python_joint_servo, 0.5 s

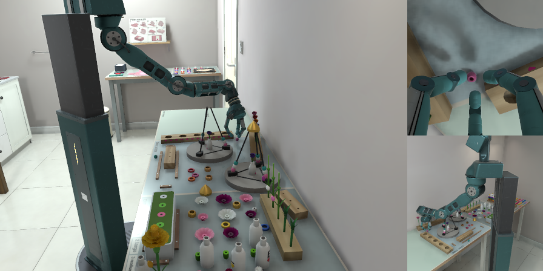R joints 31 43 45 -38 -76 -105, 509 -341 39, -1 0 -100, 19 98 0, 28, tips 0 -23 152, 19 11 152, -20 11 153. Torso joints 701. Base. Camera -723 -1204 620, 70 62 -36, 65 -76 -3
arm.servo_j([0.549, 0.756, 0.792, -0.670, -1.333, -1.840])
arm.gripper.move(0.028)
arm.move_thumb(0.000, -0.023, 0.152)
arm.move_index(0.019, 0.011, 0.152)
arm.move_middle(-0.020, 0.011, 0.153)
torso.move(0.701)
base.move(0.000, 0.000, 0.000)

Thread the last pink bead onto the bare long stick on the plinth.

arm.servo_j([0.549, 0.791, 0.626, -0.697, -1.228, -1.751])
